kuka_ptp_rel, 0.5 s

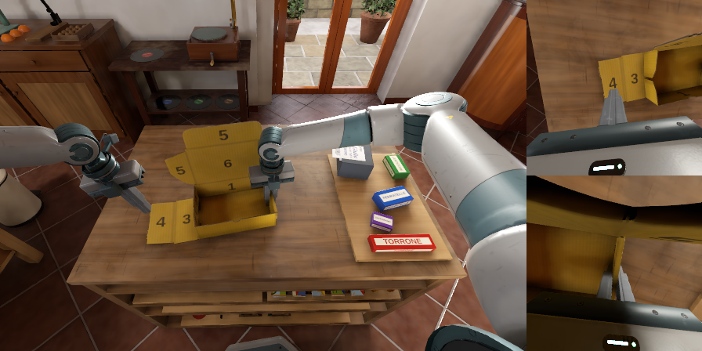R joints 80 26 -107 96 77 -70 71, 589 -104 21, 1 0 -100, 5 -100 0, 9. L joints 100 50 -123 110 92 -55 59, 561 267 106, 2 -18 -98, 5 -98 18, 0. Torso joints 765. Base. Head -9 49. Camera 133 -10 687, 65 -10 -75, -15 -99 0

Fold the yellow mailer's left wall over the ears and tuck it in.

R: PTP_REL {A1 -0.17, A2 -0.03, A3 -0.06, A4 -0.21, A5 -0.09, A6 0.16, A7 -0.11}
R: GRIP(0.0)
L: PTP_REL {A1 -6.71, A2 1.62, A3 0.56, A4 -5.86, A5 0.51, A6 4.84, A7 -7.85}
L: GRIP(0.4)
SET_torso({t1 1.8})
